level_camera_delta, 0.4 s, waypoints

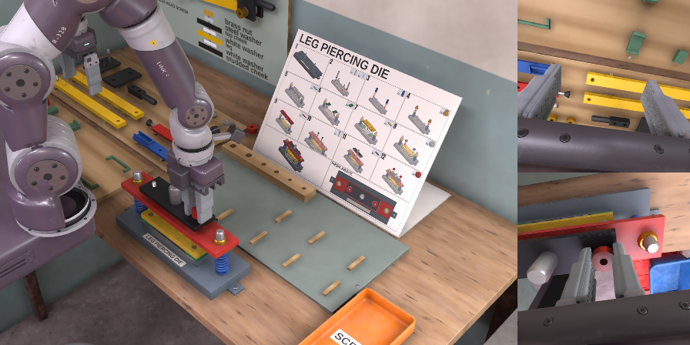R -113 804 932, 0 100 0, 74 0 -67, 23. L -406 777 1356, 0 100 1, -71 0 70, 94. Base. Camera 934, 0 61 79, 100 0 0

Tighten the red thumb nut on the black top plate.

R500500500500531500477 L500500500 B500500500
